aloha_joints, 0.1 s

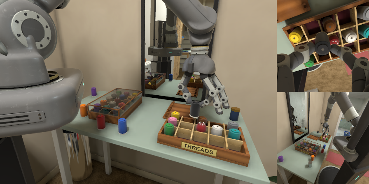R joints -48 41 -45 109 23 53 28, 573 98 147, 3 -4 -100, 51 -86 4, 31, tips 0 -29 176, 30 99 175, 0 26 178, -30 97 175. Torso joints 787. Base. Camera 222 -392 375, 23 92 -32, 97 -24 -1
[-0.835, 0.709, -0.792, 1.902, 0.406, 0.917, 0.491, 0.20, 0.000, -0.029, 0.176, 0.030, 0.099, 0.175, 0.000, 0.026, 0.178, -0.030, 0.097, 0.175, 0.787, 0.000, 0.000, 0.000]

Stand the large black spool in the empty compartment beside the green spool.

[-0.859, 0.659, -0.838, 2.029, 0.441, 0.866, 0.554, 0.10, 0.000, -0.016, 0.172, 0.030, 0.095, 0.177, 0.000, 0.009, 0.172, -0.030, 0.095, 0.176, 0.787, 0.000, 0.000, 0.000]
